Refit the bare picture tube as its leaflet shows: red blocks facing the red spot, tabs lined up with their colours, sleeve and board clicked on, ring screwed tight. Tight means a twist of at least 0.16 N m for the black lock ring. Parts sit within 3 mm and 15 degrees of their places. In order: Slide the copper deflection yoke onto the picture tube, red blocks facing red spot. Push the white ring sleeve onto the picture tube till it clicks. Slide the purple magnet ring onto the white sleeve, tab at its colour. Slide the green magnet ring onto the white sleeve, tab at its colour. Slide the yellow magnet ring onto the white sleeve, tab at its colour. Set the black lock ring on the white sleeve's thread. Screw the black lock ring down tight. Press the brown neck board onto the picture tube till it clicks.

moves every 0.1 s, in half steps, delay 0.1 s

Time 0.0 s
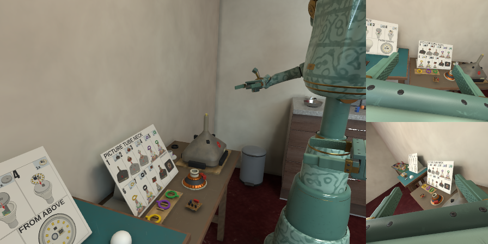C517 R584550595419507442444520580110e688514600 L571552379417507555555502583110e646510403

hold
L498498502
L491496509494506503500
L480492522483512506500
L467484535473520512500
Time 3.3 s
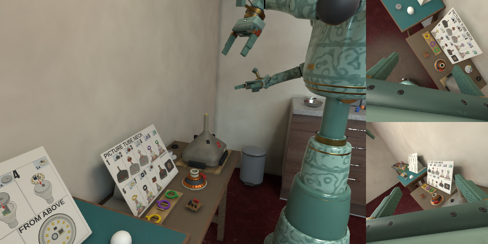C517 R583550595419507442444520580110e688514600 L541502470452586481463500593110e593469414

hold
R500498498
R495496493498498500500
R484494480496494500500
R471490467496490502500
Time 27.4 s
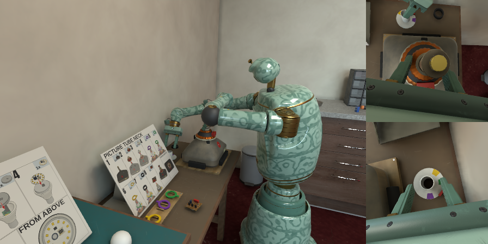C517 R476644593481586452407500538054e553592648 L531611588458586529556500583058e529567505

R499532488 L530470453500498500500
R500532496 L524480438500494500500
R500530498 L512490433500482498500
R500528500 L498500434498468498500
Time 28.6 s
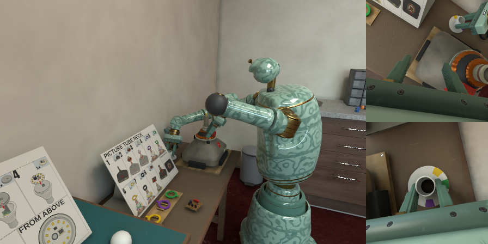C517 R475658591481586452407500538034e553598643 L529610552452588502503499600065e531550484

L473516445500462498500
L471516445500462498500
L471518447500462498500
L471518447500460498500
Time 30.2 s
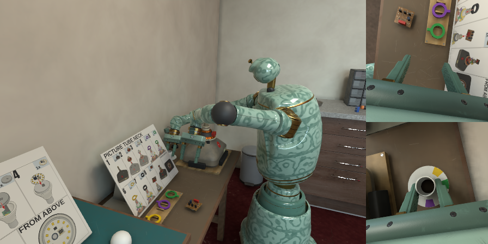C517 R475658591481586452407500538034e553598643 L503627507481591462409498542065e535553463

L472520453502462498500
L472520453502462500500
L470520453502462502500
L470520455502462502500
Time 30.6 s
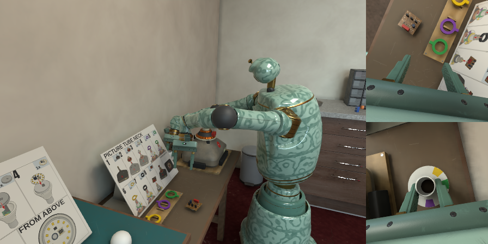C517 R475658591481586452407500538034e553598643 L497631497493591460401499514065e535557460

L470520455502462500500
L472522455502462500500
L472522455502462502500
L472520453502462502500
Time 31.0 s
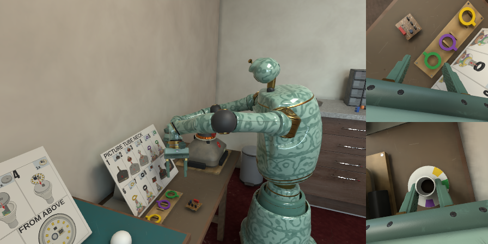C517 R475658591481586452407500538034e553598643 L490636487505592461401499485065e535560460

L472520453502462502500
L472520455502464502500
L474522455502464502500
L478520456502464502500
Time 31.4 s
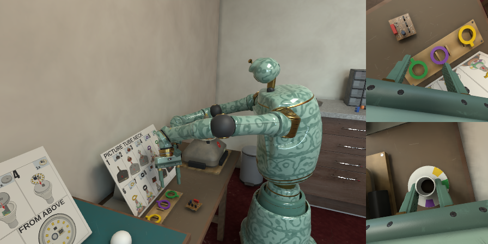C517 R475658591481586452407500538034e553598643 L484641477515592465410498457065e534565461

L483516464502472502500
L488510475502480502500
L493504487
hold
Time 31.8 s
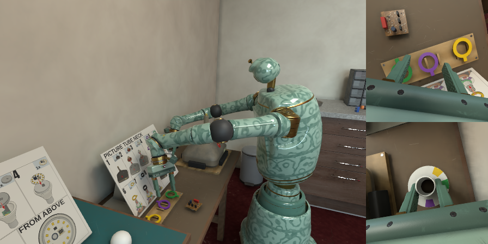C517 R475658591481586452407500538034e553598643 L480645469521593470421498439065e533570462

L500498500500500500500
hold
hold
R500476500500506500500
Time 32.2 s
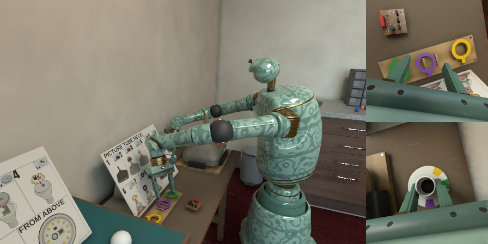C517 R475658591481586452407500538034e553598643 L479645469521593471422498438065e533571462

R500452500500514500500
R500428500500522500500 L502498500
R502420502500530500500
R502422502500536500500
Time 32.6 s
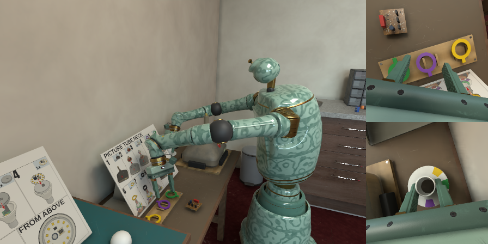C517 R475649591476586454411500546035e554595647 L479645469521593471422498438065e533570462

R502428502500538500500
R504432500500538500500
R506434501500538500500
R508434501500538500500
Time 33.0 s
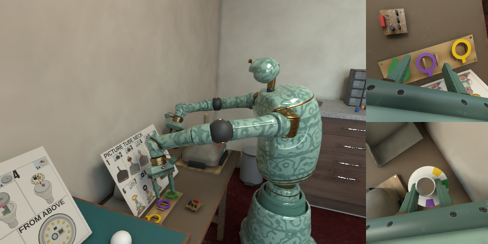C517 R475633592464586463428500569034e555587653 L479645469521593471422498438065e533571462

R508434503500538500500
R510436503498538500500
R512436501498538500500
R516434501500538498500
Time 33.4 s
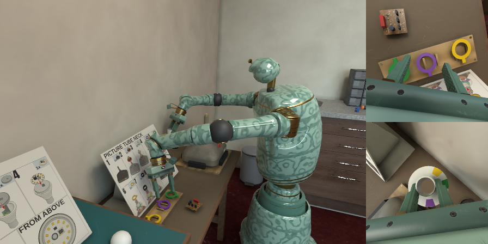C517 R477619592455585474450500587034e555580655 L479645469521593471422498438065e533570462

R518436502500538498500
R520436500500540500500
R522438500500538500500
R526438500500538500500
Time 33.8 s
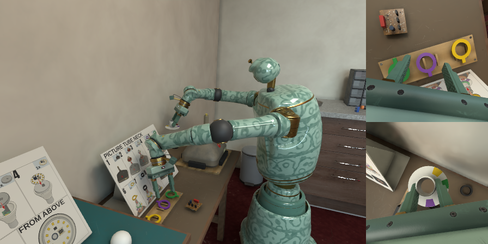C517 R480605593450586487477501597034e554571654 L479645469521593470422498438065e533570462

R530440501500538500500
R534444499502538498500
R538444498502538498500
R542448498500538500500
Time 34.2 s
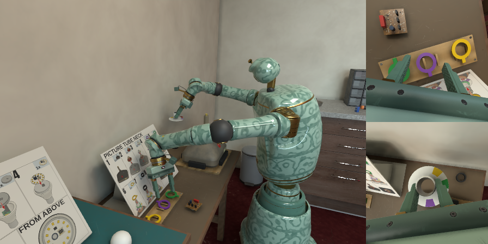C517 R487593593448586502505501600034e553561651 L479645469521593470422498438065e533570462

R546450498500538500500
R551456497500538498500
R555462495500538498500e508442479
R559468493500538500500e512440477
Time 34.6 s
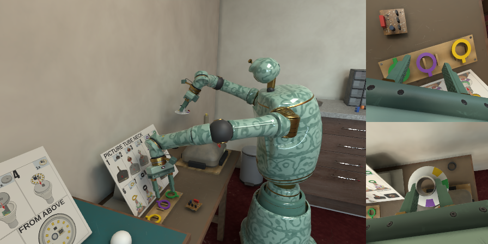C517 R496582592451586517534501594034e554550647 L479645469521593470422498438065e533570462

R563472494500538500500e514442477
R567482494500538498500e514448477
R569490494500540498500e514452475
R569498492500538498500e512460477
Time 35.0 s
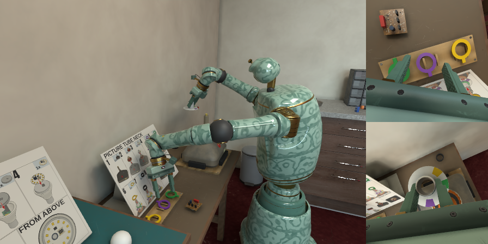C517 R509577591457585530559501581034e557538643 L480645469521593470422498438065e533570462

R569506492500538498500e510466477
R565514494500536498500e504480480
R561520494500534498500e498490480
R545518494500528498500e498492482
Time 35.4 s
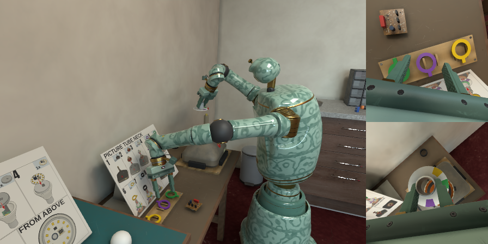C517 R524578590468585541579501561034e559531638 L480645469521593471422498438065e533571462

R530514497500520500500e499494488
R516508497
hold
hold
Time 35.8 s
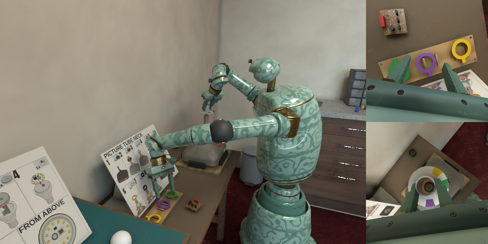C517 R531581589474585545588501548034e558530635 L480645469521593471422498438065e533571462

hold
R500510500
R500522500500500498500
R500526500
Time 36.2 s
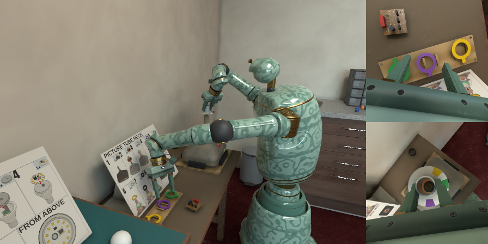C517 R531583589474586545587501548034e558530635 L480645469521593471422498438065e533570462

R502524500
R502520500
R502520500
R502522500
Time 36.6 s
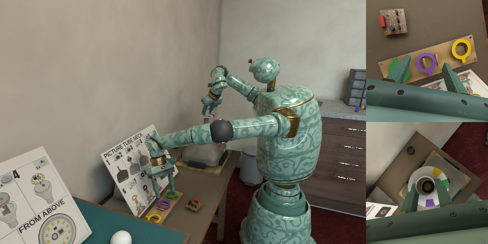C517 R531588589475586545588500548034e556534635 L480645469521593471422498438065e533570462

R500530500
R500538500
R502546500
R502544500
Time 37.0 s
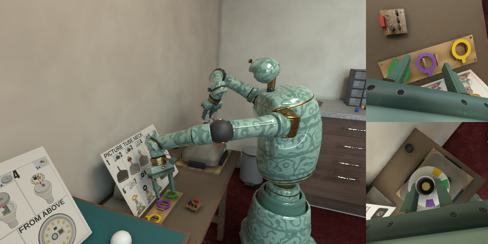C517 R531595588475586545588500548034e553538635 L480645469521593471422498438065e533570462

R500536500
R500526500
R502520502
hold
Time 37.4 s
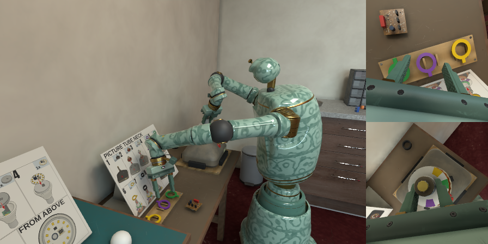C517 R531602588475586545588500548034e551543635 L480645469521593471422498438065e533570462

hold
hold
R500510502
R500514502
R500518502
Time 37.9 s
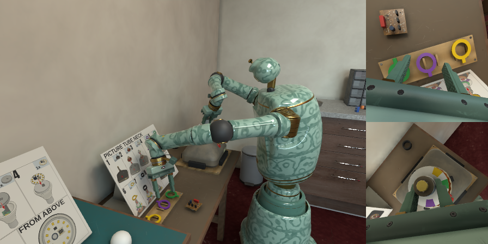C517 R531603588475585545587500548034e551543635 L480645469521593471422498438065e533571462

R500520504
hold
hold
R500514502
R500508502
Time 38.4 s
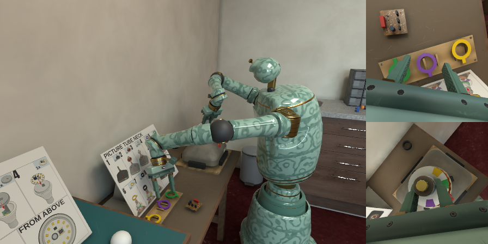C517 R531603588475585546588500548034e551544635 L480645469521593471422498438065e533571463

R500502502
R500496500
hold
hold
R500496500498500498516
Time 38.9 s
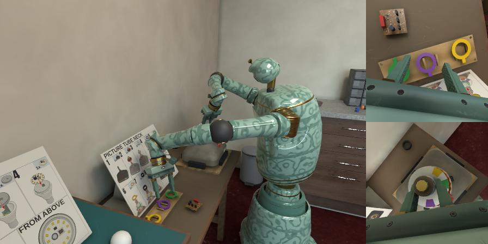C517 R531603588475585546588500548034e551543635 L479645469521593471422498438065e533571462

hold
R502496500
hold
hold
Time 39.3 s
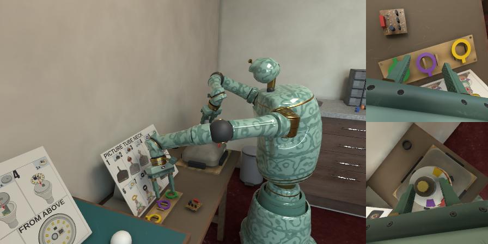C517 R531602588475586545588500548050e551543635 L479645469521593471422498438065e533570462

hold
R507476489 L500516500503502506500
R512448475 L498532498507502511500
R513426467498494500500 L499540494509502513500
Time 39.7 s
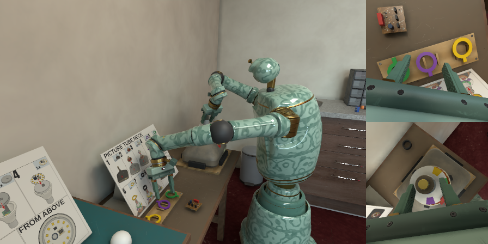C517 R531599587476586545588500548050e551542634 L479647469518594472421497438065e533571461

R507418470496488500500 L499542494509502511500
R495428488496482498500 L498536498505502507500
R480442502494476495500 L500530500
R462464521492472495500 L500516502
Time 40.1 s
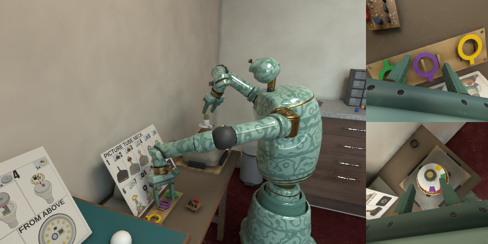C517 R532583582472587540582500557050e556532632 L479656468512596476421495439065e535575457

R451482536492470495516 L502506500500500502460
R443500547493468493500 L500500500500500502460
R441514553493464491500 L500498500500500500460
R443526555493464491500 L502498500500500500490
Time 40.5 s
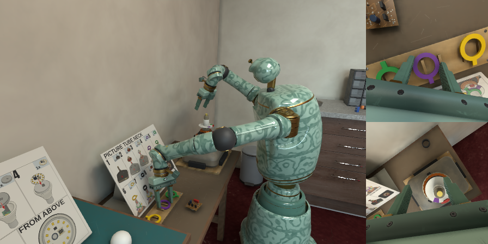C517 R520580590469591528566500575066e559533643 L479657468512596476421495439051e535576457

R445532555493464491500 L502498500500500500490
R449538554495462491500 L502498500500500500490
R449544552495462491500
R451550550495462491500
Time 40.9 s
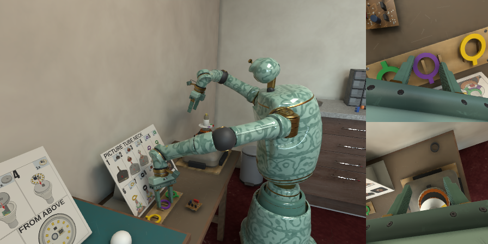C517 R508588602470594514543500590066e562542655 L479657468512596476421495439051e535576457

R455552548497464492500
R458554546497464490500
R460556544497462490500
R460560544499462490500
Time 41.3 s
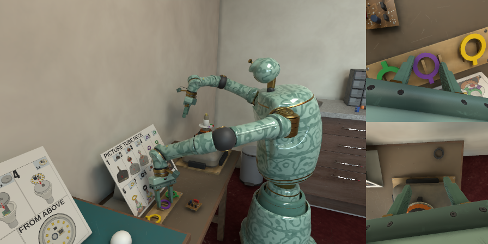C517 R498600612475597504516500599066e563551661 L479657468512596476421495439051e535576457

R464562543501464490500
R466566539501464490500
R468568537501462490500
R473572536501462490500
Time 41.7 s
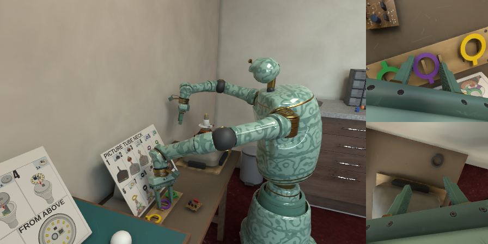C517 R490614621483599498489500599066e561559661 L479657468512596476421495439051e535576457

R477574532503462490500
R480576526505464490500
R500498500500500498500
hold
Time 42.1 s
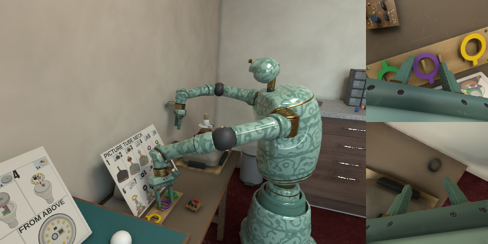C517 R487622626487599496473500596066e559564660 L479657468512596476421495439051e535576457

hold
hold
hold
R510502497497500506500 L504476504500502500500
R517506492497500514500 L505454511500508500500
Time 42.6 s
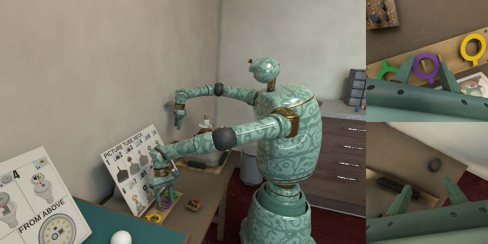C517 R486623626487599496473500596066e558564659 L479657468512596476421495439051e535576457

R519514492494500520500 L508444517500520500500
R514524495494498522500 L510446521498530500500
R501542506492498523500 L510450523498536498500
R488558517492498525500 L512454527498538498500
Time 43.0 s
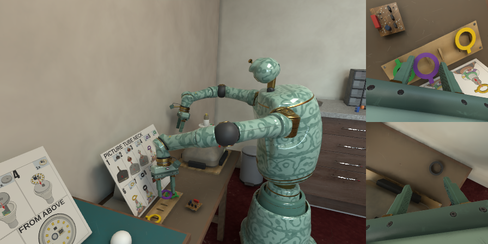C517 R489627624473596493472500596066e565568667 L480646472507596474412494454051e537570454

R480570524492496525500 L511460529498536498500
R478572524492496525500 L512462527498536498500
R482560520494498522500 L513462529498538500500
R486542517496498518500 L515462532498538500500
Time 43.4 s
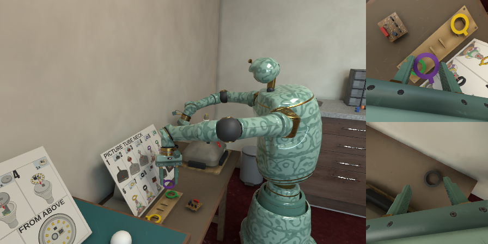C517 R485643629457589486470501595066e571579672 L483637478501596472402495480051e538565452

R493520507 L513462531500538500500
L513464531498538498500e504480498
R500500500 L513466533498536498500e504478500
L513468533498534500500e502482502
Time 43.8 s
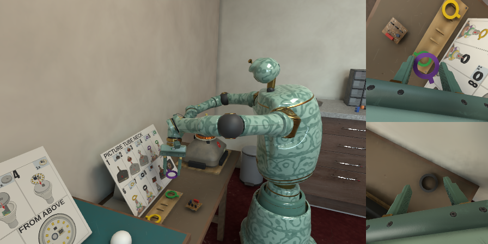C517 R484646631452586485469500595066e573583673 L485629485493596471400495509051e539561451

L510474525500526500500
L507486515500516500500
L503494506
hold
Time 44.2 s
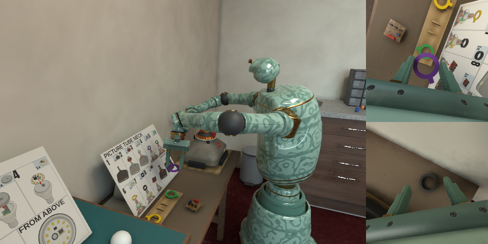C517 R484647631452586485469500595066e573583673 L487625490488595473403496526051e540558451

hold
hold
L505478509500502500500
L510458519500508500500
L514452527498520500500
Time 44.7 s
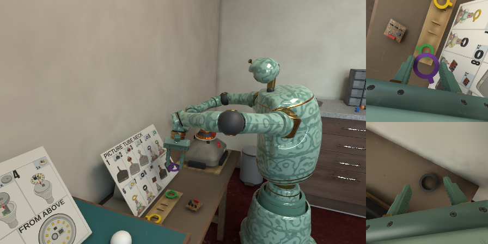C517 R484647631452586485469500595066e573583673 L487623490488595473404496526051e540557451

R502498500 L515456534498530500500
L515462537498536500500
L515466537498538500500
L515468537498538500500
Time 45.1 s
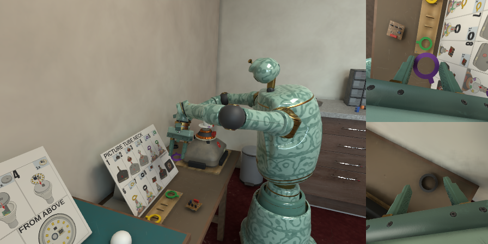C517 R484647631452586485469500595066e573583673 L490614497483595474411496545051e541553452

L515468537498540500500
L517470538500540500500
L516472540500538502500
L516474540498538502500
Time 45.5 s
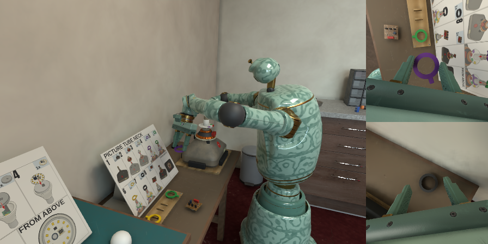C517 R484647631452586485469500595066e573583673 L493607506476595480428497569051e541551453

L516474542498538500500
L518474542500538500500
L518474542500538502500
L518476542500538502500
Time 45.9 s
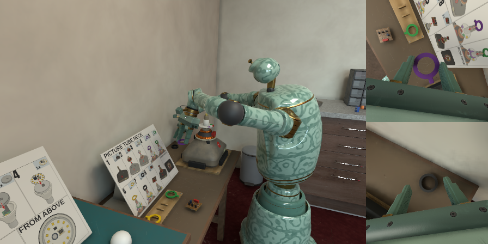C517 R484647631452586485470500595066e573583673 L497602515470595486451497587051e540550455

L518478544500540502500
L518478544500540502500
L520478544498538502500
L520478544498538502500
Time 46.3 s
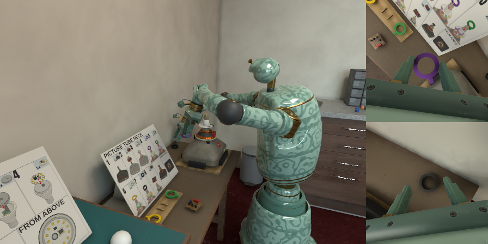C517 R484647631452586485470500595066e573583673 L500597524466594495478497598051e539550457

L520478544500538500500
L520480546500538500500
L520480546500538502500
L522480546500540502500
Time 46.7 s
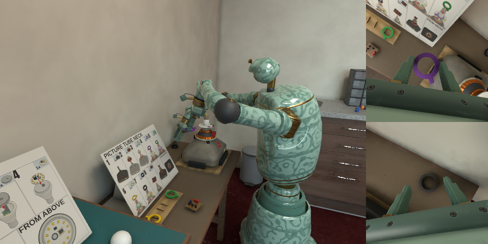C517 R484647631452586485470500595066e573583673 L504593534466594504507498600051e537550461

L522482544502540502500
L522484546502538502500
L522484546500538502500
L522484546500538502500
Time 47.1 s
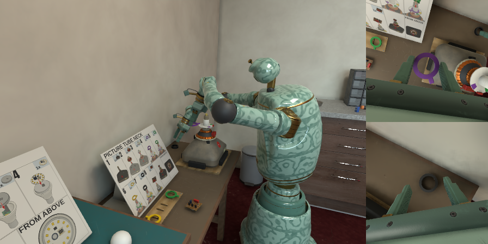C517 R484647631452586485470500595066e573583673 L509589544467593514536498593051e535551465

L522484546502538502500
L524484546502540502500
L524486546502538500500
L524490546500538500500
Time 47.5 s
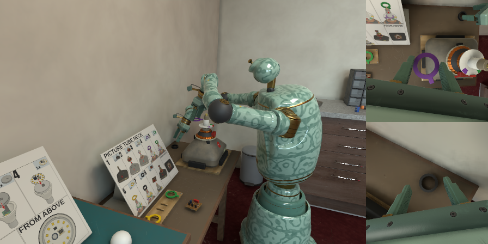C517 R484647631452586485470500595066e573583673 L513586554471593524561499579051e532553471

L524490546500538502500
L524490546502538502500
L524490546502538502500
L524492546502538502500
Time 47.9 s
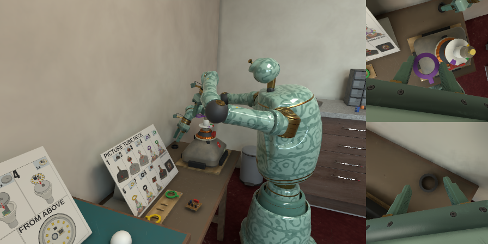C517 R484647631452586485470500595066e573583673 L518584564479593531581499558051e530556479

L526494547502538500500
L526498547502540500500
L526500547502540502500
L526500547502538502500
